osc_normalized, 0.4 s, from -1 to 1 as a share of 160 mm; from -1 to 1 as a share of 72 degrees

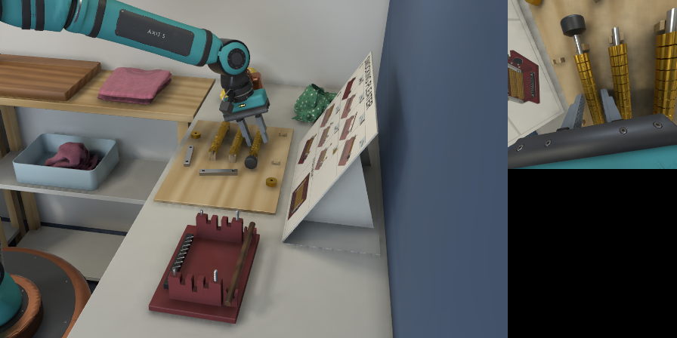R 590 471 34, 33 6 -94, -92 -18 -34, 31. Camera 984 -684 688, -28 81 -52, 94 34 2

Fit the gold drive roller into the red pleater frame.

[0.000, 0.000, 0.047, 0.000, 0.000, 0.000, 0.99]
